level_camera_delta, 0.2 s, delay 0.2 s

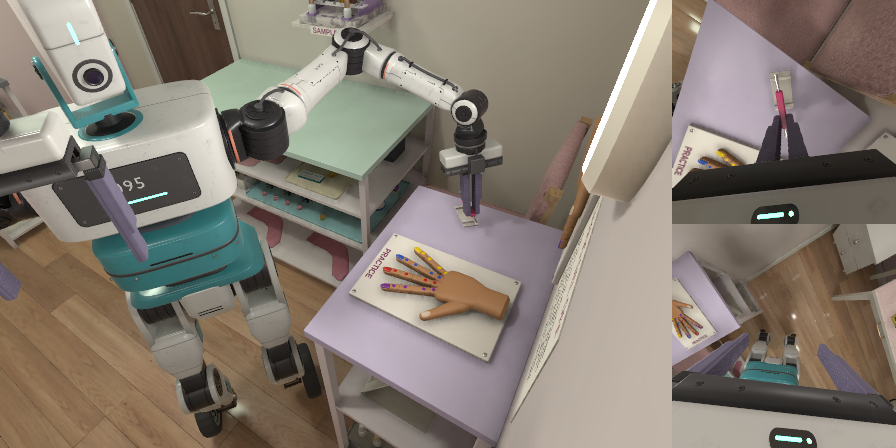R -321 317 291, 0 100 0, -95 0 -33, 128. L 277 679 738, 12 98 -15, 99 -10 13, 11. Base. Camera 739, -6 69 72, 100 9 0

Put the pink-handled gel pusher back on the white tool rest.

R500501500500500500500 L509527518498487510489 B500500500
